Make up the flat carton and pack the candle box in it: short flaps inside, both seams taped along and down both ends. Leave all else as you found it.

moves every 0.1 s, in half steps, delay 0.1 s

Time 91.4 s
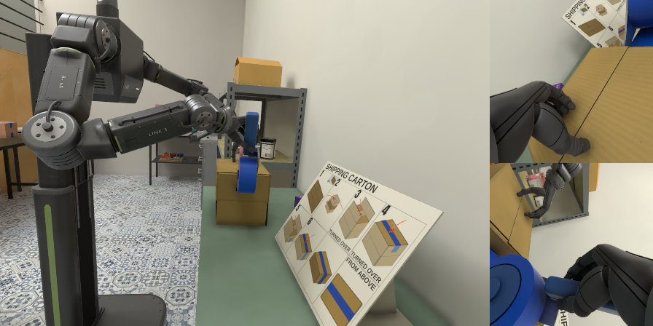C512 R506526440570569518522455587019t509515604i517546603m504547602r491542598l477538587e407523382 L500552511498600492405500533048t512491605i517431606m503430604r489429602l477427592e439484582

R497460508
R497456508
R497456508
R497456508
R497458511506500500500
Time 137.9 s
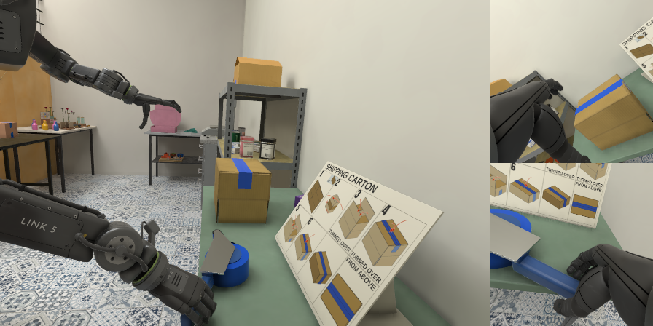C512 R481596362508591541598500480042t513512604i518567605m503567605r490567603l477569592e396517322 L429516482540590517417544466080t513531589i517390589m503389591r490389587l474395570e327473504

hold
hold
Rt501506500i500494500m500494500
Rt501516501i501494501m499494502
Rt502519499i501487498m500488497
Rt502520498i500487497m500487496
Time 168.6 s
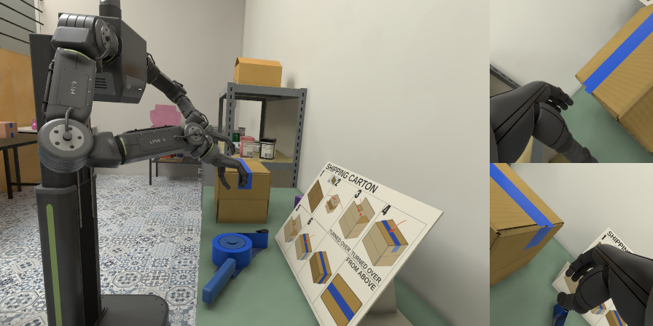C512 R495559447525597508593474528028t513520604i517560605m504560605r490562602l477563592e407526386 L479555548526597500403526498076t512512603i517423605m504422605r490422602l477421590e407484604

R497500500 Lt500487501i500512500m500512500r500512500l500511501
Lt500491500i500510500m500511500r500507500l500512500
Lt500492499i500505500m500505500r500505500l500505500
Lt500489500i501504500m500504500r500504500l500505500
Lt500488500l500502500
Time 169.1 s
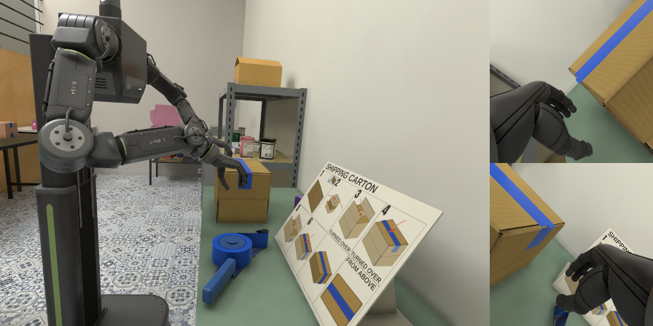C512 R495559448525597508592474528030t513518604i517561606m504561605r490562602l477563592e407526387 L479560548526597501403526498045t513495604i517438605m504437605r490436602l477435592e408487603

Lt500488500i500501500
R499500499 L500498497t500497500i500503500m500502500
L501498496t500499500i499500500m500501500
Lt500498500i500501500
Li500499500
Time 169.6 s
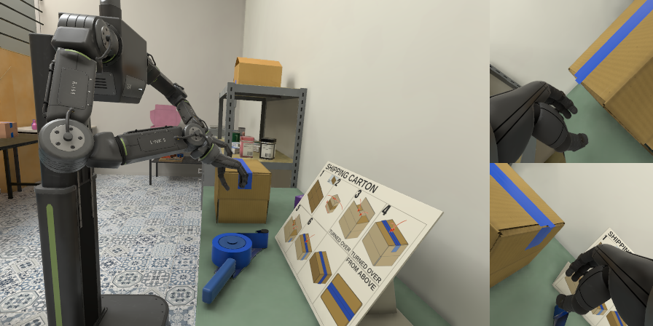C512 R495560448525597508592474528030t513518604i517561606m504561605r490562602l477563592e407526387 L479560548526597501403526498032t513485605i517441605m504440605r490439602l477437592e408487603

hold
R499498499 Li500499500
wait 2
Le482518499
Le466534497
Le453548493
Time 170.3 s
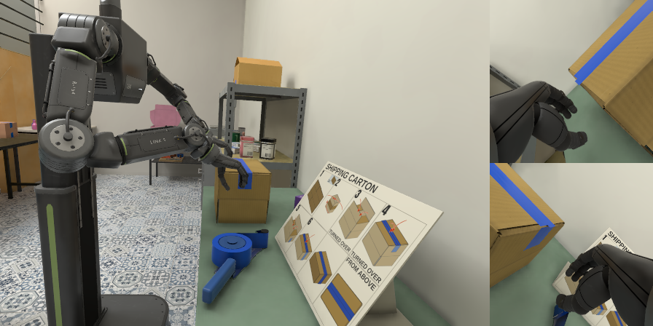C512 R495560448525597508592474528030t513518604i517561606m504561605r490562602l477563592e407526387 L479560547526597501403526498030t513482605i518439605m504440605r490439602l477437592e408488603

Le449552489
Le445556485
Le442560479
Le440564472
Le438570464
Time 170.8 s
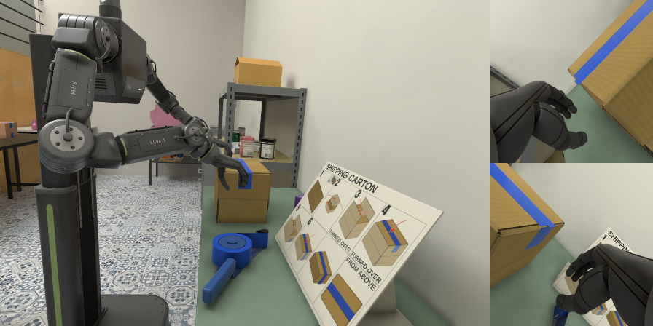C512 R495560448525597508592474528030t513518604i517561606m504561605r490562602l477563592e407527387 L479560547525597500403525499030t513482605i518439605m504440605r490439602l477437592e398498601

Le433574454
Le430580442
L499498501e430584428
Le432588413
Le434588398
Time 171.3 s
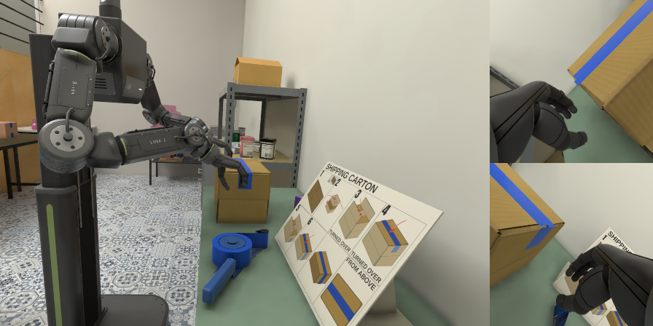C512 R495560448525597508592474528030t513518604i517561606m504561605r490562602l477563592e407527387 L479559547525597500403525499030t513482605i518439605m504440605r490439602l477437592e385513592

Le443586384
Le451580376
Le467558400
hold
L499500501
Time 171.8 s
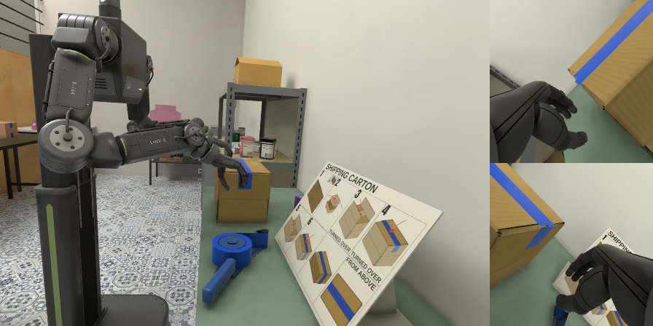C512 R495560447525597508592474528030t513518604i517561606m504561605r490562602l477563592e407527387 L479559547526597500403526499030t513482605i518439605m504440605r490439602l477437592e374529571

hold
hold
hold
hold
Re486514517
Re471530541
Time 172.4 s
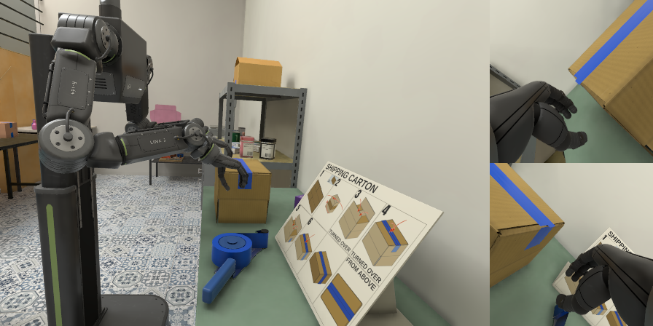C512 R495560448525597508592474528030t513518604i517561606m504561605r490562602l477563592e407527387 L479560548526597501403526498030t513482605i518439605m504440605r490439602l477437592e373530567

Re456542564
Re451546581 L497498500
Re455540582
hold
hold
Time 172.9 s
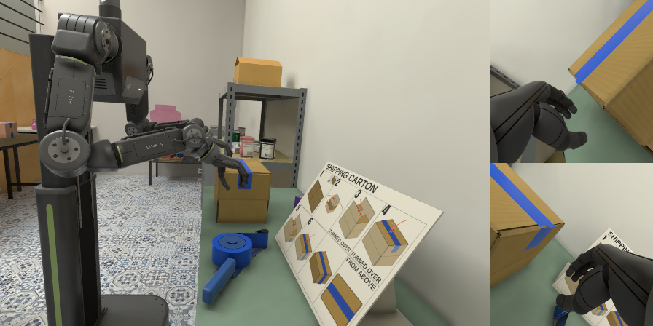C512 R495559448524597508592474528030t513518604i517561606m504561605r490561602l477563592e400533398 L479560548526597501403526499030t513482605i518439605m504440605r490439602l477437592e373530567

hold
hold
hold
hold
R507490518523498483500 L511492500483502477500
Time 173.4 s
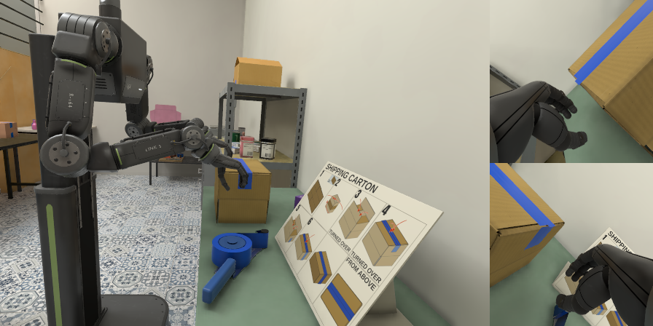C512 R495560448524597508592474528030t513518604i517561606m504561605r490561602l477563592e398535402 L479560548526597501403526499030t513482605i518439605m504440605r490439602l477437592e374530567

R519482535545496469500 L525484500464504456500
R527476549565496454500 L537476500452506438500
R529474554572496450500 L541472501446506430500
R529478554572496450500 L541478501446504430500
R527490552568498454500 L540488503449504435500
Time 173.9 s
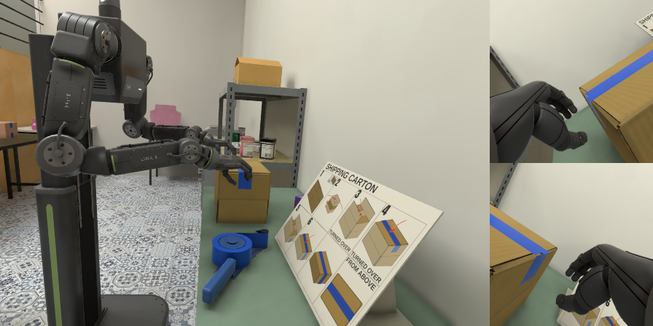C512 R500556456545581538583446517030t513518604i517561606m504561605r490561602l477563592e395535402 L486556546554581476416553492030t513482605i518439605m504440605r490439602l477437592e370529568

R520520542552498464500 L531518497462502451500
R511554531534500477500 L520552491474502469500
R503582523517500489500 L508580486
R496592521 L503590480
R493570524 L500570475
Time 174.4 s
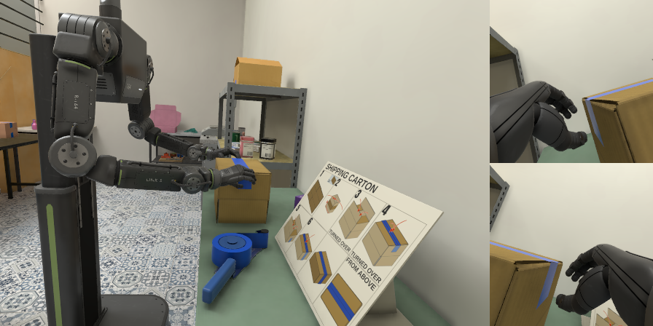C512 R504563465558557559570429500030t513518604i517561606m504561605r490561602l477563592e400536404 L492563545572557460433571479030t513482605i518439605m504440605r490439602l477437592e376529570

R492540528 L501540470
R494514528 L503516472
R494502523 L501502476
R496492513 L500492486
R497482508500500506500 L500482489500500506500
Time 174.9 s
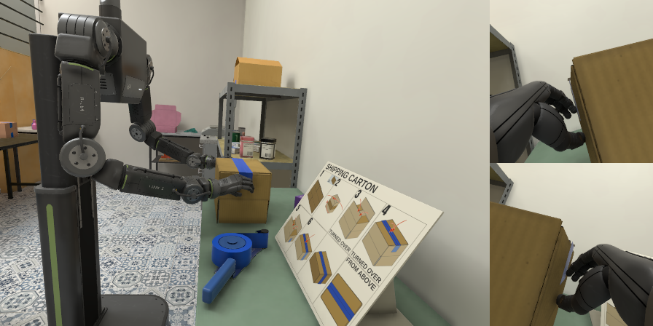C512 R503570469558556559570429499030t512518604i516561606m504561605r490561602l477563592e402537409 L493570540572557460433571479029t510482604i517439605m504440605r490439602l477437592e380532565

R501468507497498523500 L503468492496500521500t504500500
R503454506495498542500 L506454491493500541500
R504448504490498561500t503499501i503499500 L507448490490502561500t505500500
R504450501489498574500e516506535 L508450489488502575500t506500500
R507462499488498584500t504498501i503498500e550500524 L508460486486502582500t507501500i502500500
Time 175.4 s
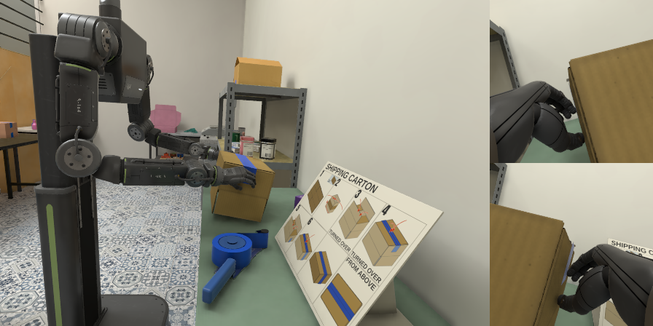C512 R504564469543570557585447501029t511519604i516562605m504560605r490561602l477563592e399538411 L494564540558570458419553476029t509482604i516439605m504440605r490439602l477437592e377532566

R508474497488498586500i504498500e584494515 L511474483486502585500t508501501
R511492497486498588500 L510490482486500588500
R510508499488498586500t505498500 L511506483488500586500t509500501
R507524501489498574500i503497499e602474508 L507524484489500574500t510500501i503500501
R503540503492498559500i503497499e583472498 L504540487490502558500t511500501
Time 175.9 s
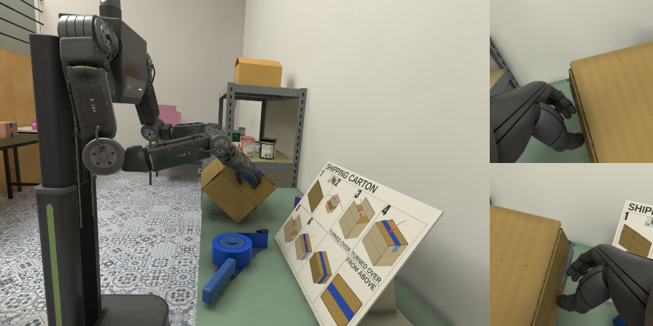C512 R506562468496586550600502503030t511519604i517562605m504560605r490561602l477563592e413537414 L495562538511587451404498474029t509482604i516439605m504440605r490439602l477437592e391531568

R499552504493498541500e559478497 L501552487493502541500
R496560504494498528500i504497500 L499558487494502528500t512501500i503500500
R494558506499498516500t505498500 L499560487i503500500
R494554509500498508500t505498501 L497556489497500508500t511502500i503500500
R496548510i503496500 L499548490t511502500
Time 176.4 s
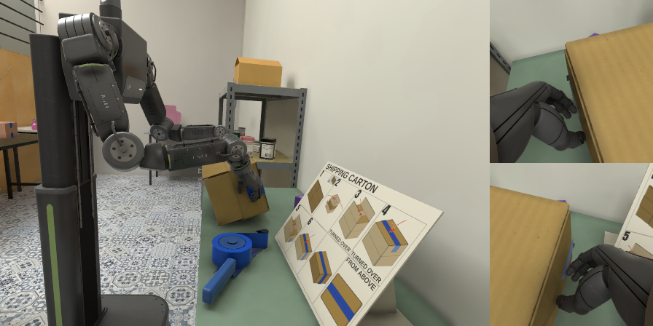C512 R506573467475585546596527503031t512518604i518562605m504560605r490561602l477563592e425533414 L495572538490585448407473475028t512481604i518440605m504440605r490439602l477437592e402530567

R494540511t502503500i501498500m500499500 L497542489
R493530510t502509499i500497500m500498500 L499530487
R493518507t502510498i500496499m500498499 L499520490t510502500
R496508493t503506499i501496500 L496506504t510502500
R498498479t503502500 L494498520
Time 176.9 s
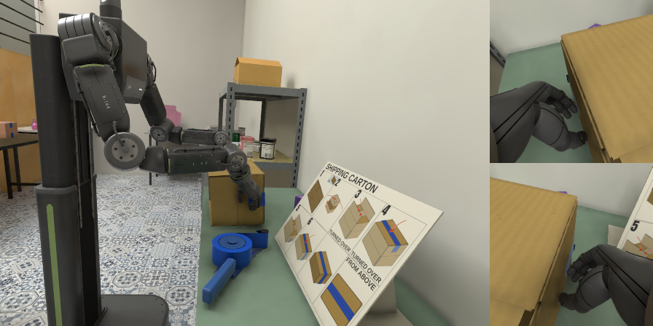C512 R506579467474585546596528503025t510523604i516563605m504559605r490561602l477563592e425533416 L495579538489585448407472475030t514482604i519440605m504440605r490439602l477437592e403531565

R500496477t502498501i501496500m500501501 L493496521
Rt501497501 Li498500500
Rt500494501i500501500m500502501 Lt494499500
R499498496 Lt491498500
Lt491498500
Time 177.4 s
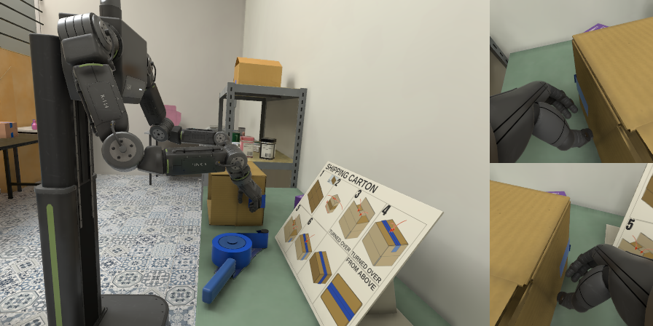C512 R506579464474584547596528504026t513521604i517559605m504560605r490561602l477563592e425533414 L494579541489584447407472475031t520483604i518440606m504440605r490439602l477437592e402530567

Ri500501500 Lt495499500
R499500499503500483500 L499498499503500483500
R496500499507500456500 L497498497507500456500
R493500496511500429500 L493500496511500429500
R489498497514500412500 L490500493514500412500
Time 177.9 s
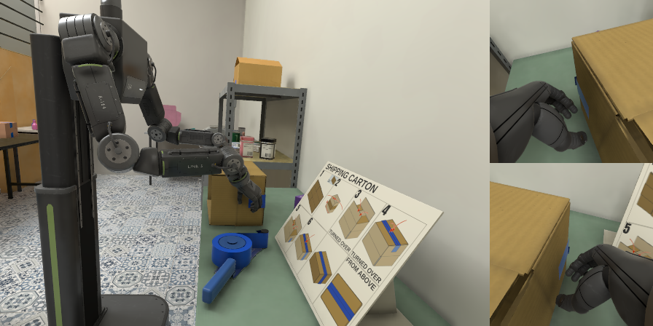C512 R506579464484586548599516504030t513518605i518561605m504560606r490561602l477563592e422534413 L495579541499586449405484474030t513482604i518440606m504440605r490439602l477437592e399531567

R489498497515500405500 L489500494514500404500
R492500497516500401500 L491500494515500402500
R494506497516500401500 L493504496515498402500
R496508493515502402500 L494508497515498402500
R493506496514502418500 L494506492512498416500
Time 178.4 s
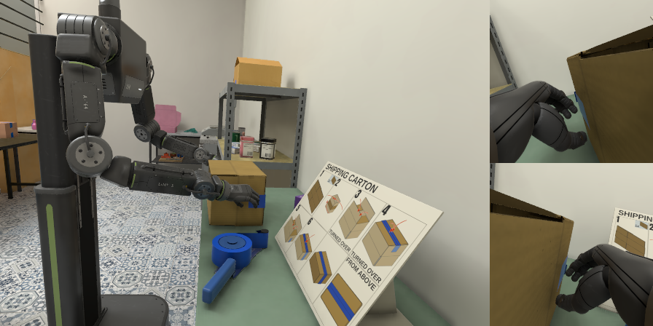C512 R507579465537573557588453504030t513518605i518561605m504560606r490561602l477563592e408536406 L495579540552574457415547477029t513482604i518440606m504440605r490439602l477437592e385532566

R489504506508502446500 L494502483508500446500
R489500514 L496498476
R492498520 L497498477501500490500
R494494517 L498496482500500497500
R497488511500498503500 L499488487499500501500
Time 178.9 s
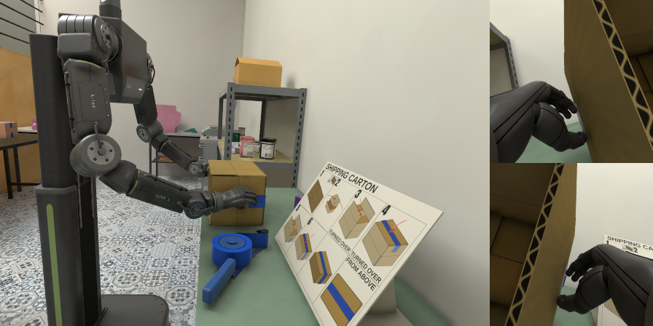C512 R507579466558557559570429500029t510519604i517561605m504560606r490561602l477563592e412534405 L496579537573556461433571479030t513482604i517439606m504440605r490439602l477437592e388533565

R500478508500498514500 L501480490497500514500
R501468507496500533500t505499500 L503470492494502531500
R500462508493500552500t506499500 L504464490492502551500
R499460507489498568500t507500500e448524564 L501462487489502568500e470520445
R494466503489496579500i502501501e475520571 L499468487488504581500t502501501e493526428
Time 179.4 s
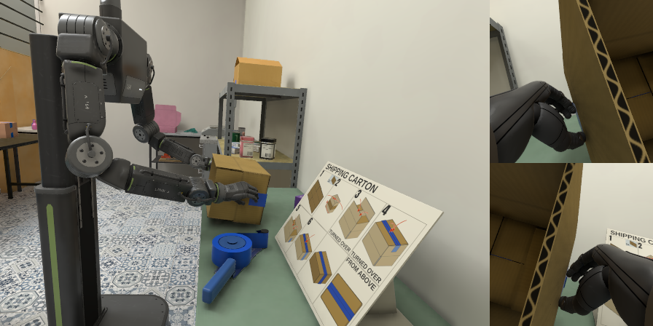C512 R507575466547568557582443501030t508518604i516560605m504560606r490561602l477563592e407535406 L496575537562567459422558476030t511481604i515438606m504440605r490439602l477437592e384533564

R496478499488498586500t509500501e516510552 L496478487486502585500t503501501e524524433
R496492499488500589500t510499501e558496521 L497490486486502588500t504502501i504503499
R499504499486500591500t510499501e586486507 L497502486485500589500i504504499
R499516499488500581500t511499500i503501500 L497516486486500582500t505503500
R497528500489500568500t511499500i503501500 L497528486489502568500
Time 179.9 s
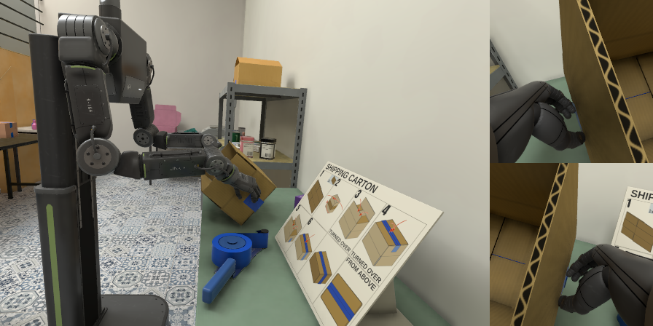C512 R506573465501586551600496505029t509518604i516560605m504560606r490561602l477563592e411537413 L495573535517586452404504473030t511481605i516438605m504440605r490439602l477437592e388537554

R497538503492500551500t512499500i504501500 L497538489492502551500t505502500i504504500
R494546506493500535500 L497544489495502534500t505502500i504505500
R494548509497500523500t511498501 L497546489496502521500
R494546509t511498501 L497544489i504505500
R493540510 L497538489497502506500t504501501i504505500
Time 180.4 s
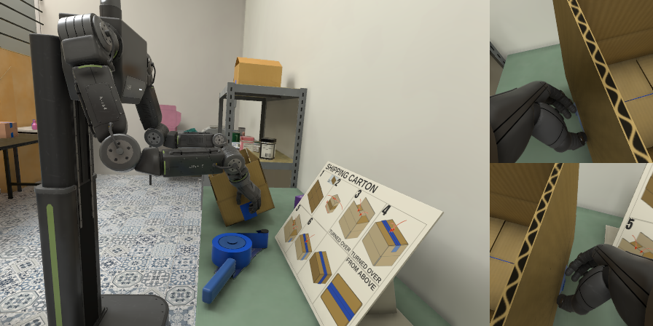C512 R505581464475585546597526504029t512519604i519560605m504560606r490561602l477563592e423534416 L494581535491585448407474473031t512483604i517439605m504440605r490439602l477437592e400536554

R493534510i501501501e509496506 L497532489
R494528511e508496500 L497524489t504500501i503505500
R494520511t512498500e507496501 L499518487
R496512501i501502500e506498500 L496510496
R500502486e503498492 L494502511t504499500i502505499
